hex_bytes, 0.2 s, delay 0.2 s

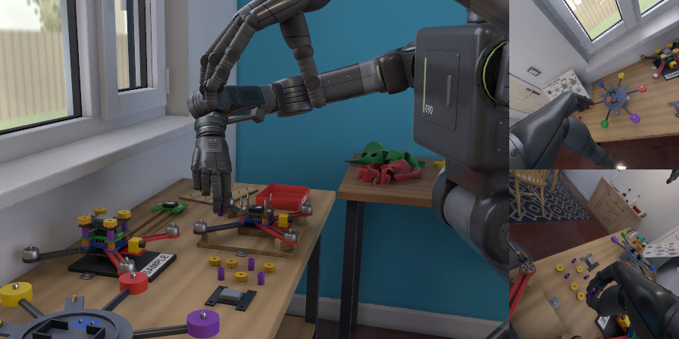R -63 319 1020, 1 100 1, 13 0 -99, 3, tips 15 38 124, 24 57 126, 6 55 125, -10 42 56, -22 42 51. L 13 59 594, 0 100 0, 100 0 8, 96, tips 15 12 123, 21 -106 124, 4 -106 125, -13 -107 122, -28 -104 102. Camera 1194, 0 23 97, 100 -2 0

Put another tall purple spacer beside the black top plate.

7B992F96E8077EA999FFF800800800800800800800800800800800800800800800800801800800800800000800800800800800800800800800800800800800800800
